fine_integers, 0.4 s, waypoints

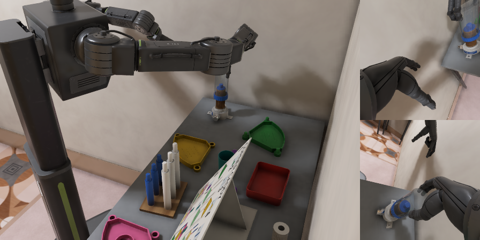R 600 -84 205, 0 1 -100, -2 100 1, 50, tips 13 8 104, 20 71 105, 5 70 105, -8 36 47, -18 35 43. L 494 148 217, 0 0 -100, -100 -1 0, 81, tips 13 11 103, 20 -89 104, 5 -89 105, -9 -34 56, -18 -32 50. Base. Camera -228 -1019 810, 46 69 -55, 82 -57 -3
59985,-8406,20488,-343,31394,114,4952,1273,820,10450,1981,7059,10541,466,7006,10505,-849,3623,4712,-1836,3498,4277,49370,14791,21749,-22260,22140,-15,8060,1266,1060,10322,1971,-8895,10429,528,-8945,10526,-852,-3361,5561,-1758,-3244,5031,0,0,0

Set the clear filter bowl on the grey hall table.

59705,-8799,28236,78,31395,92,3452,1471,3623,9854,1889,5484,10347,477,5732,10223,-897,3579,4663,-1787,3420,4344,49376,14808,21750,-22260,22137,-14,8060,1260,1028,10332,1976,-8898,10427,532,-8947,10526,-863,-3366,5513,-1720,-3212,5030,-4,1,-3
